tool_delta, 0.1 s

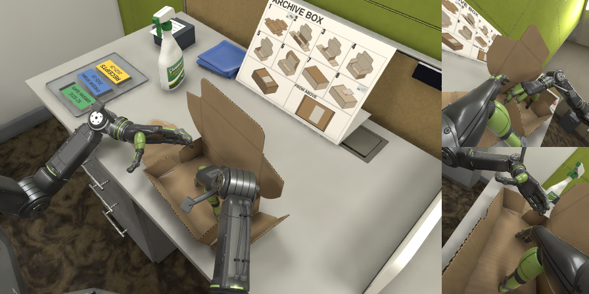R -24 767 483, 0 100 2, -46 -2 89, 96, tips 16 -13 123, 21 104 125, 3 112 123, -13 106 122, -28 104 102. L -143 702 558, 44 22 -87, -90 19 -40, 96, tips 15 36 106, 21 -130 107, 4 -130 108, -13 -131 105, -31 -125 83. Base. Camera 781, 1 76 65, 100 -1 0

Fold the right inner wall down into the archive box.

R502497515504502500495t500510503i500497501m501491502r500499500l499500501 L498500501500501500500t500500500i500500501m500500501r497502501l500500501 B500500500
